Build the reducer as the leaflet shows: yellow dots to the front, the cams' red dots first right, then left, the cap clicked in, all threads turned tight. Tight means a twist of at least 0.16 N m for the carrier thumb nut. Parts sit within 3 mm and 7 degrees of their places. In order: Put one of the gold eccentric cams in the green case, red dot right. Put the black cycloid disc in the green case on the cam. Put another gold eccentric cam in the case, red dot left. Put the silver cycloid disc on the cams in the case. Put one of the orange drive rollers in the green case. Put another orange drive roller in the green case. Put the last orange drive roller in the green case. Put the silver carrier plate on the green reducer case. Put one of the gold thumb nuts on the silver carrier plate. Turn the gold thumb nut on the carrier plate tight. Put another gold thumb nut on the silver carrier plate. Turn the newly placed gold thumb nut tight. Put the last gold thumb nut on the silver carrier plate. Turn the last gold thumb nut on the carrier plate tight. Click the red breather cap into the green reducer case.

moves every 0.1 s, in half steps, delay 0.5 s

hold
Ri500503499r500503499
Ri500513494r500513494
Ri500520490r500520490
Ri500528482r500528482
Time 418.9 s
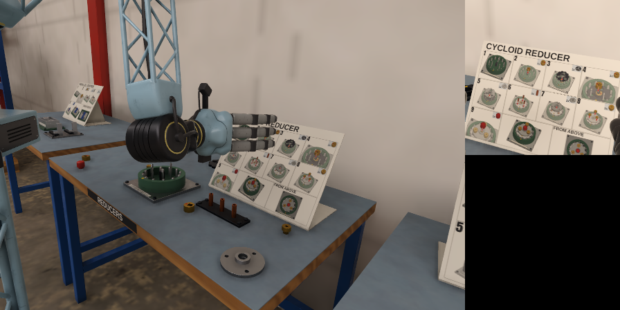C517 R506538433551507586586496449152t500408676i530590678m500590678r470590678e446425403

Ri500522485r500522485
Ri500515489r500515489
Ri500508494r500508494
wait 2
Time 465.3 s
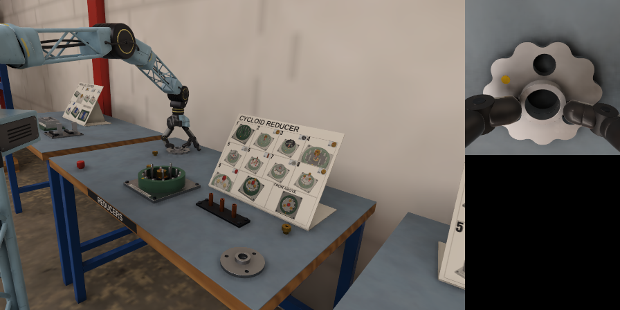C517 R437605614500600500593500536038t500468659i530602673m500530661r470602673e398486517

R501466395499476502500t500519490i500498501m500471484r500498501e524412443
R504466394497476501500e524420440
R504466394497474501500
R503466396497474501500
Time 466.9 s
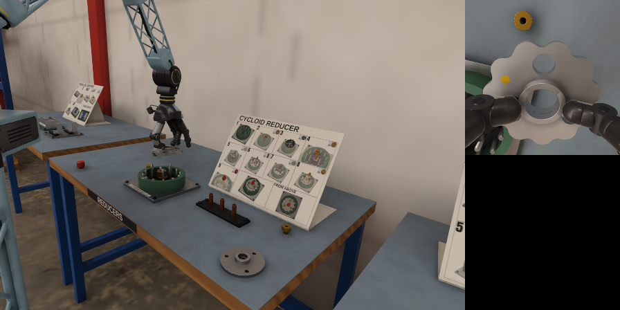C517 R441582533500600501549499587038t500468659i530595676m500529661r470594676e410420471

R500512451498488499500
R499516475
R501508489
R500498496499500502500
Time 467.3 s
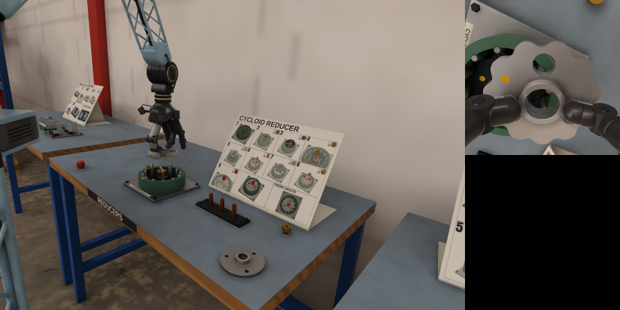C517 R441579510500600501532499595038t500468659i530595677m500529661r470594676e412412456

hold
hold
R503514504
R503528504498502499500
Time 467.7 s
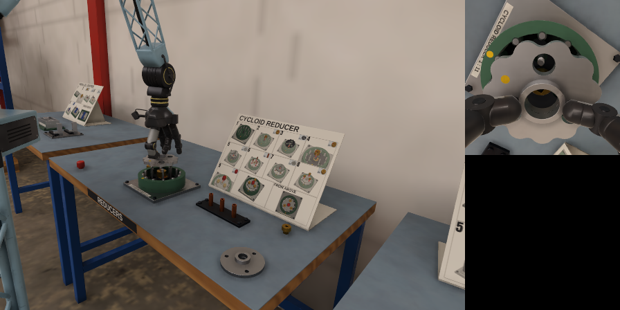C517 R442581498501600500523500597038t500468659i530595677m500529661r470594676e414410451

R502532501
R500524500
R500514500
R500510500
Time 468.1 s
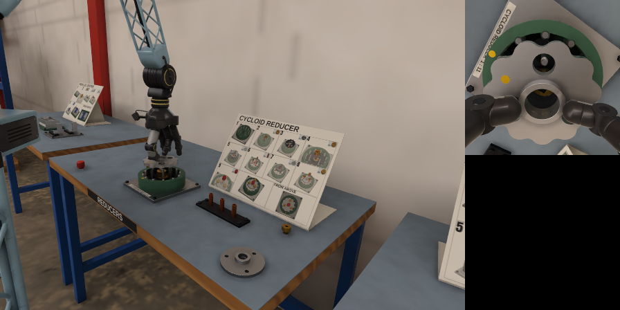C517 R442581498500600500523500597038t500468659i530595677m500529661r470594676e415411451

hold
hold
hold
R498506499503500499500
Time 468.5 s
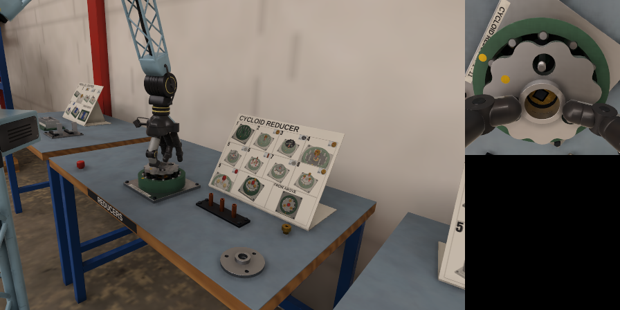C517 R442588498500600499523501597038t500468659i530595677m500529661r470594676e418415456

R498516499
R498516499
R500508500
R500500500
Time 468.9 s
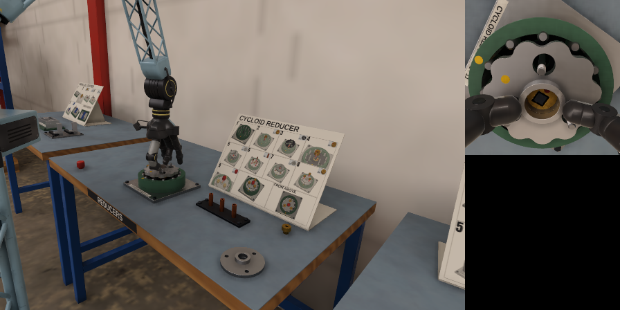C517 R443590498500600499523501597038t500468659i530595677m500529661r470594676e418416457

hold
hold
R498496499
R498500499t500515492m500478489
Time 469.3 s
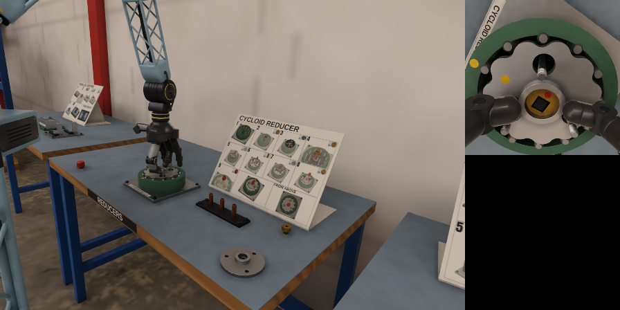C517 R442594498500600500523500597038t500468659i530595677m500529661r470594676e419418459

Rt500505498m500492497
R500502500t500499500m500500501
Rm500501500
Rt500499500
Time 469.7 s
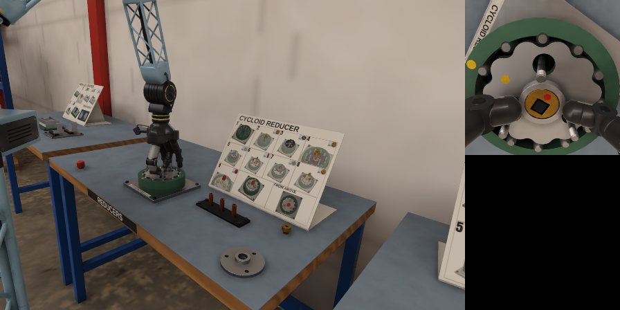C517 R442594498500600500523500597038t500468659i530595677m500529661r470594676e420419459

Rt500498500m500502500
R498496499t500496500m500504500
R498478499m500505500
R501458498t500504499i500530480m500497499r500530481
R504450496501506498500t500509499m500493499
R511454492499518497500t500502500m500498500
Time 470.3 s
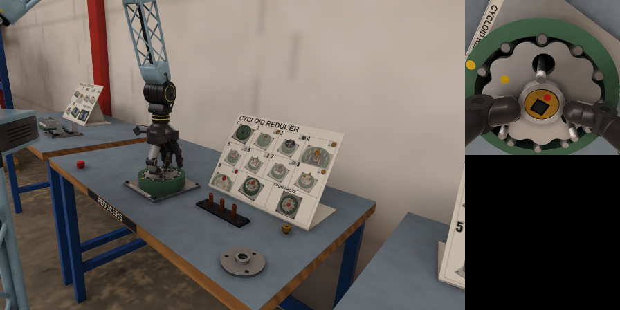C517 R442594498501600500523499597039t500467659i530595677m500530661r470594676e420419459

R524468479501544494500t500505498i500506495m500492497r500507495
R542478465505572489500t500500499i500503498m500498500r500503497
R555490454510590485500t500504500m500495500
R561496450511600483500
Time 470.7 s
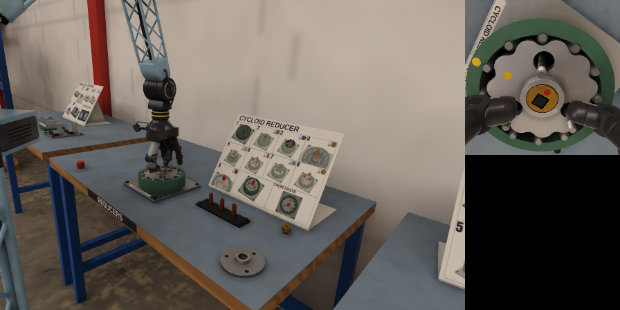C517 R442590498501600500523499597046t500464659i530600674m500533661r470599674e418416457

R561502450515602483500t500501500m500497499r500501499
R562506448518602482500t500507497i500495504m500487494r500496504
R563510447522602484500t500499500i500501500m500499500r500501500
R562512448526602484500t500500499m500499500
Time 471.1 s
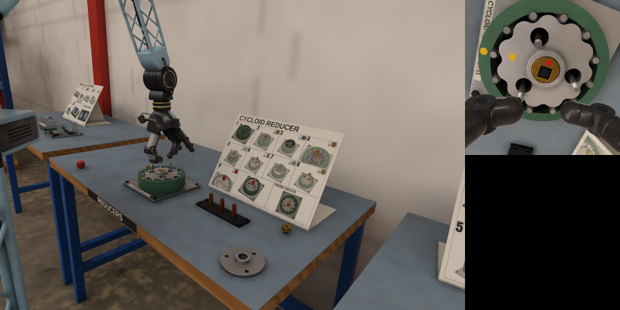C517 R448583494506600502553496585032t500470658i530623658m500526659r470623658e411410454

R563512447530600484500t500499501m500506503
R563514447532598485500
R557516450531590487500
R551518456531580487500t500501500e558516456
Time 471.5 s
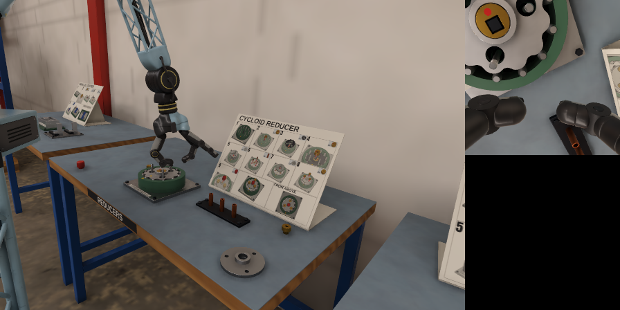C517 R461583483519598504595481524025t500473658i530624658m500522659r470624657e406410459

R547516461533574488500e559516449
R543514464532568489500e559516445
R539516468530558490500e558518442
R528520476523542494500e552520450
